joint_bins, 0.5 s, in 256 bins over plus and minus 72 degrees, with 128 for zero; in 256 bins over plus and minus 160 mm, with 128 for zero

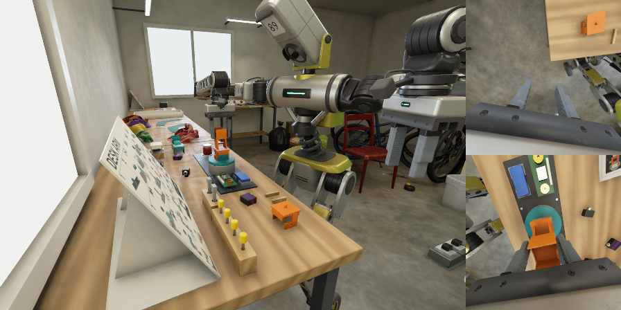R joints 89 62 -77 136 -82 98 3, 300 -207 156, 0 0 -100, 95 -31 0, 55. L joints 132 86 -113 117 -79 106 -6, 329 390 211, 0 1 -100, -62 -79 0, 46. Torso joints 383. Base. Camera 796 471 352, -60 -73 -32, -77 64 -1

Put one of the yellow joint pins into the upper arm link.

141 136 143 127 142 134 129 127 123 104 131 133 119 120 119 75 128 128 128 128
